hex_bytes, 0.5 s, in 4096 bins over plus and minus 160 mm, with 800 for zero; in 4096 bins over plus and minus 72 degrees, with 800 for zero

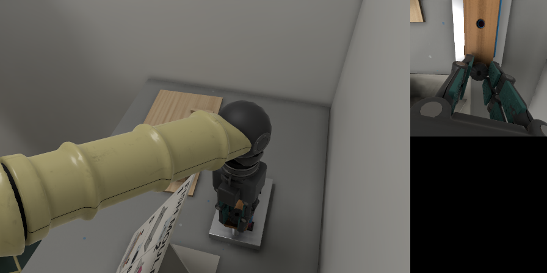R 47 613 392, 0 100 0, 86 0 -51, 27. Camera 711, -2 71 70, 100 2 0

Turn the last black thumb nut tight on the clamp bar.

8027FB803809802E3BDBF
